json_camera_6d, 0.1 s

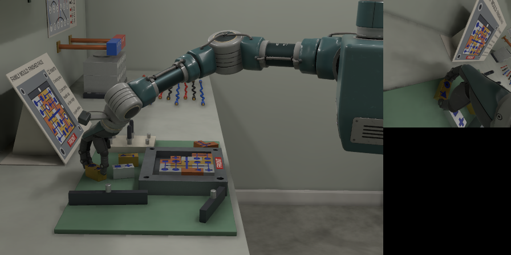R -254 104 1340, -2 96 29, -71 -22 67, 50, tips 15 14 124, 24 79 125, 7 79 125, -9 40 59, -21 39 54. Base. Camera 1382, 2 -96 -29
{"arm": {"position": [-0.254, 0.104, 1.340], "rotation": [-0.702, 0.193, -0.685, -0.712, -0.222, 0.667], "gripper": 0.050, "thumb": [0.015, 0.014, 0.124], "index": [0.024, 0.079, 0.125], "middle": [0.007, 0.079, 0.125], "ring": [-0.009, 0.040, 0.059], "little": [-0.021, 0.039, 0.054]}, "base": [0.000, 0.000, 0.000]}

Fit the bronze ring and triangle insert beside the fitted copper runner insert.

{"arm": {"position": [-0.253, 0.087, 1.336], "rotation": [-0.702, 0.192, -0.685, -0.712, -0.222, 0.667], "gripper": 0.035, "thumb": [0.017, 0.044, 0.118], "index": [0.023, 0.064, 0.123], "middle": [0.006, 0.065, 0.122], "ring": [-0.010, 0.040, 0.057], "little": [-0.021, 0.039, 0.053]}, "base": [0.000, 0.000, 0.000]}
